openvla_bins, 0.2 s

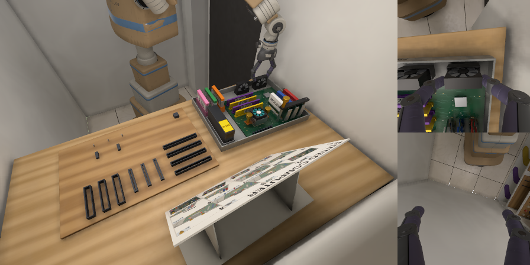R -802 -645 868, 3 64 77, 66 56 -50, 126, tips 0 -74 146, 0 74 147. L 301 -267 917, 3 64 76, 92 -32 23, 54, tips 0 35 146, 0 -36 146. Base. Camera 602, -3 -64 -76

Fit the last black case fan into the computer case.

128 128 128 128 128 128 255 128 128 128 128 128 128 128 128 128 127 128 128 79 128 142 132 128 109 135 128 128 128
